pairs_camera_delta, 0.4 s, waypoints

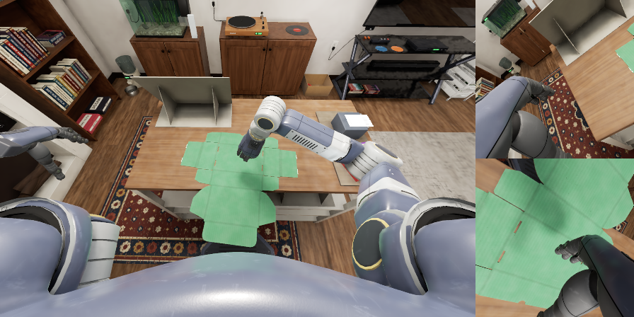R 62 -60 636, 2 -27 96, -33 91 26, 96, tips 15 -12 123, 21 106 124, 4 106 125, -13 107 122, -28 104 102. L -469 -5 448, -1 52 86, 0 86 -52, 96, tips 15 12 123, 21 -106 124, 4 -106 125, -13 -107 122, -28 -104 102. Base. Head 0 60. Camera 1484, 0 -51 -86

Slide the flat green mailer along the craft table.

R: position x=+87 y=+134 z=+5 rotation rx=-26.1 ry=+0.1 rz=+12.1 index index_x=+0 index_y=+0 index_z=+0 middle middle_x=+0 middle_y=+0 middle_z=+0 ring ring_x=+0 ring_y=+0 ring_z=+0 | L: position x=+0 y=+0 z=+0 | base forward=+0 left=+0 turn_left=+0.0 | head pan=+0.2 tilt=-0.1
